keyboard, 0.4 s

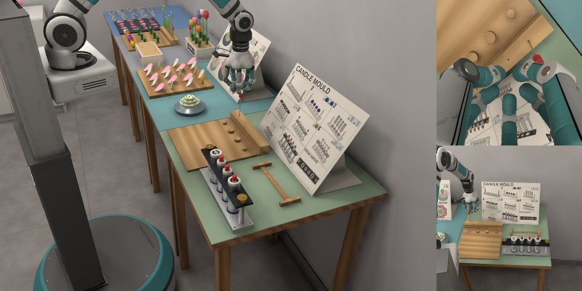R 77 625 1299, 0 100 -1, 98 0 19, 24, tips 0 -20 146, 19 -6 146, 12 16 147, -12 17 147, -19 -6 146. Camera 799, 0 56 83, 100 0 0

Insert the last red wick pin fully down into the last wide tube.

> d7 f21 w38
